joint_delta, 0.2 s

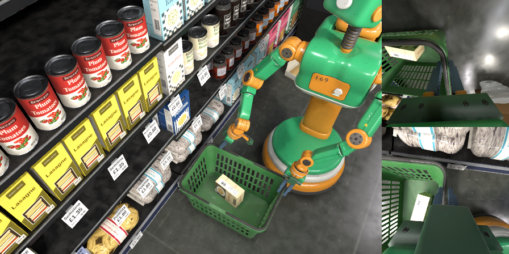R joints 6 35 -34 76 14 -73 116, 283 -339 257, 1 -38 -93, -100 -3 0, 13. L joints 40 2 -106 49 -145 35 -94, 340 3 222, 28 -16 -95, -3 98 -18, 18. Torso joints 394. Camera 1073 68 1501, -50 -38 -78, -55 83 -4

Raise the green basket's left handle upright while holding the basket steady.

R508483495460491526497500 L500502501502499495500496
